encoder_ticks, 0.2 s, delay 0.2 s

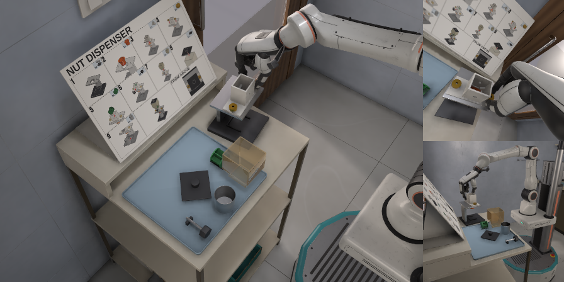R joints -3 -1 103 -16 48 -8, 636 47 161, 0 0 -100, 100 0 0, 9, tips 23 45 177, 22 87 179, 10 63 99, -14 59 88, -31 58 79. Torso joints 325. Camera 114 838 1138, 38 -45 -81, -76 -65 0
2010,2038,3217,1869,2596,1961,9,23,45,177,22,87,179,10,63,99,-14,59,88,-31,58,79,325

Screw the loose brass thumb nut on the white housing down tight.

2009,2038,3216,1868,2599,1962,8,6,47,177,37,84,179,10,63,99,-14,59,87,-30,58,79,325
